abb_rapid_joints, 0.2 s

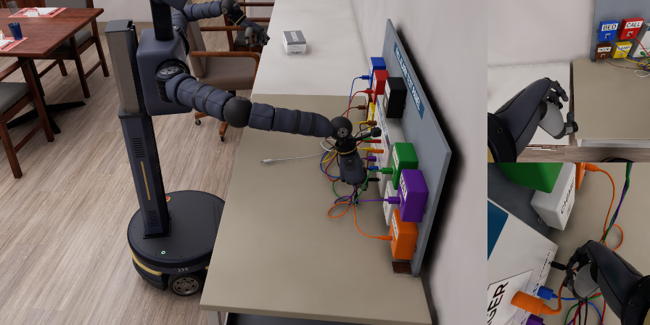R joints 94 55 -110 50 -86 59 -64, 673 -559 53, 56 38 -74, -20 -80 -56, 0, tips 16 40 106, 18 54 110, 7 45 63, -10 43 57, -22 42 51. L joints 104 88 -85 132 90 -60 62, 437 251 225, 4 -50 -87, -100 -7 0, 13, tips 17 -27 107, 17 -67 107, 6 -43 74, -10 -40 66, -21 -39 59. Torso joints 596. Base. Camera 173 -1664 941, 7 82 -57, 99 -12 -4
T_ROB_R: MoveAbsJ [94.4,55.2,-110.5,49.8,-86.3,59.0,-63.9], vmax, fine, tool0;
T_ROB_R: g_MoveTo 0.0;
T_ROB_R: Set_thumb [16.0,39.6,105.8];
T_ROB_R: Set_index [18.5,54.0,110.1];
T_ROB_R: Set_middle [6.9,45.2,63.2];
T_ROB_R: Set_ring [-10.2,42.6,56.7];
T_ROB_R: Set_little [-21.5,41.6,51.5];
T_ROB_L: MoveAbsJ [104.4,87.8,-85.0,131.8,89.9,-59.6,62.4], vmax, fine, tool0;
T_ROB_L: g_MoveTo 13.3;
T_ROB_L: Set_thumb [17.0,-26.8,106.6];
T_ROB_L: Set_index [17.4,-67.2,107.4];
T_ROB_L: Set_middle [5.7,-43.0,73.7];
T_ROB_L: Set_ring [-9.6,-39.9,65.6];
T_ROB_L: Set_little [-20.9,-38.8,59.4];
Set_torso [596.4];
Set_base [0.0,0.0,0.0];

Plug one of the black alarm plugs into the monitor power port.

T_ROB_R: MoveAbsJ [93.8,53.8,-110.0,47.2,-85.4,59.1,-65.1], vmax, fine, tool0;
T_ROB_R: Set_thumb [23.9,69.7,78.4];
T_ROB_R: Set_index [27.7,22.6,74.9];
T_ROB_R: Set_middle [6.9,44.4,63.0];
T_ROB_R: Set_ring [-10.2,43.6,55.7];
T_ROB_R: Set_little [-21.1,41.6,51.7];
T_ROB_L: MoveAbsJ [104.3,87.5,-85.1,131.6,89.7,-59.6,62.5], vmax, fine, tool0;
T_ROB_L: g_MoveTo 13.2;
T_ROB_L: Set_thumb [16.8,-26.7,106.6];
T_ROB_L: Set_index [17.4,-67.3,107.5];
T_ROB_L: Set_middle [5.7,-43.1,73.8];
T_ROB_L: Set_little [-21.3,-38.1,58.7];
Set_base [0.1,0.0,0.0];
